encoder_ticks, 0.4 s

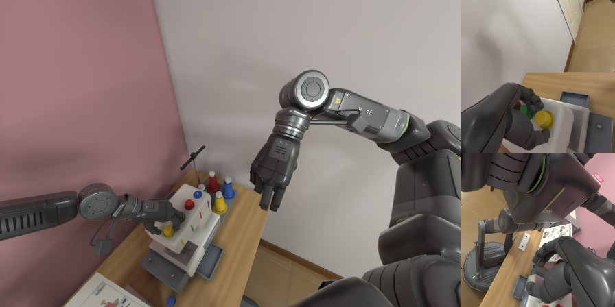R joints 95 64 -70 126 -40 90 120, 232 -189 483, 0 0 -100, -64 77 0, 34, tips 15 22 125, 23 71 126, 7 71 125, -10 40 66, -21 39 59. L joints 101 45 -122 116 109 -32 -35, 354 90 272, 0 1 -100, -2 100 1, 37, tips 15 -21 125, 24 -73 126, 6 -73 126, -10 -40 66, -21 -39 59. Torso joints 398. Base. Camera 72 -28 780, 72 -26 -64, -33 -94 0
3127,2778,1246,3477,1588,3075,3415,34,15,22,125,23,71,126,7,71,125,-10,40,66,-21,39,59,3202,2560,658,3368,3286,1687,1648,37,15,-21,125,24,-73,126,6,-73,126,-10,-40,66,-21,-39,59,398,0,0,2048

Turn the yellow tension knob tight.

3129,2777,1247,3476,1589,3076,3417,34,14,22,124,23,71,126,7,70,125,-10,40,65,-21,39,59,3274,2547,563,3423,3105,1789,1953,37,15,-21,125,24,-74,126,6,-73,126,-10,-40,65,-22,-39,59,397,0,0,2048
